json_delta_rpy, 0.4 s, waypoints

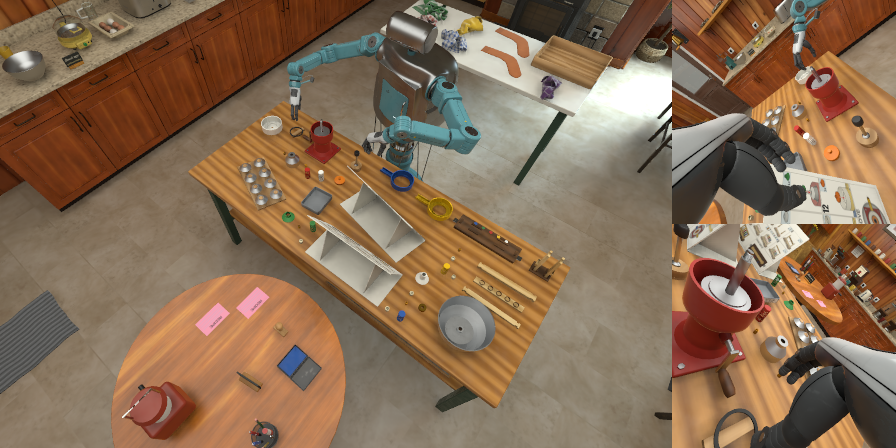R 520 -330 160, 0 0 -100, 72 69 0, 72, tips 15 3 125, 24 91 126, 6 89 125. L 474 262 336, 0 0 -100, -50 87 0, 28, tips 15 -26 124, 24 -68 125, 6 -68 125. Base. Camera 1267 1089 1527, -31 -44 -84, -82 58 0

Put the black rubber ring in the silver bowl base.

{"right": {"position": {"x": 2.4, "y": -13.9, "z": 0.0}, "rotation": {"roll": 0.0, "pitch": 0.0, "yaw": 0.3}, "grip": 0.96, "thumb": {"thumb_x": 0.0, "thumb_y": -10.0, "thumb_z": 0.0}, "index": {"index_x": 0.0, "index_y": 10.1, "index_z": 0.0}, "middle": {"middle_x": 0.0, "middle_y": 11.4, "middle_z": 0.0}}, "left": {"position": {"x": -0.2, "y": -0.7, "z": 0.4}, "thumb": {"thumb_x": -0.7, "thumb_y": 0.0, "thumb_z": 0.3}, "index": {"index_x": -0.1, "index_y": 0.1, "index_z": 0.0}, "middle": {"middle_x": 0.3, "middle_y": 0.1, "middle_z": 0.5}}, "base": {"forward": 0.2, "left": -0.2, "turn_left": 0.0}}
